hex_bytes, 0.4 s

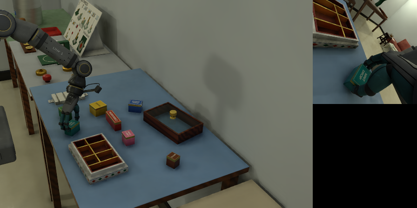R -298 735 1099, 0 100 0, -44 0 -90, 47, tips 12 9 104, 21 69 105, 6 69 105. Base. Camera 771, 2 50 87, 100 -3 0

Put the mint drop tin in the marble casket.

9819185A48037FF54599A800800800800800800800800800800800800
